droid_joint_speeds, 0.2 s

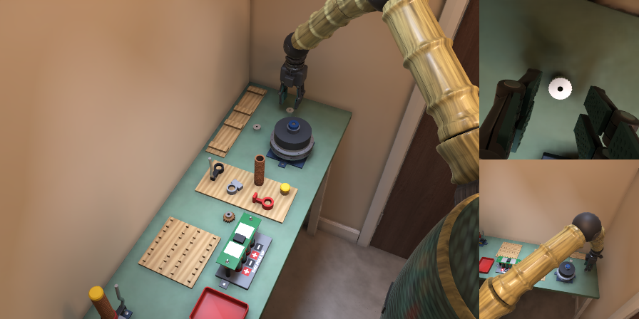R joints 125 39 -16 79 -10 -38 -124, 688 -731 68, 0 1 -100, -100 -2 0, 45. Torso joints 730. Base. Camera 280 463 1195, 30 -58 -76, -89 -45 0

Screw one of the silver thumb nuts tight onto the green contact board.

[-0.06, 0.02, 0.03, -0.03, 0.00, 0.01, 0.00, 0.63, 0.000, 0.000, 0.000, 0.00]
